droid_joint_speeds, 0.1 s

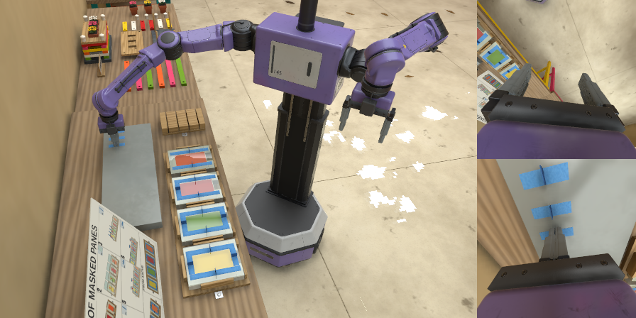R joints 80 61 76 51 -56 -83 -29, 532 -581 14, -1 0 -100, -65 76 0, 0. L joints 155 35 30 76 -2 -117 54, 520 335 424, 0 0 -100, 0 100 0, 94. Torso joints 807. Base. Camera 1388 400 1054, -66 -32 -68, -46 89 2

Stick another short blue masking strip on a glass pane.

[0.03, 0.08, -0.01, 0.14, -0.08, 0.10, 0.02, 1.00, 0.01, 0.01, 0.00, 0.01, 0.00, 0.00, 0.00, 0.00, 0.000, 0.000, 0.000, 0.00]
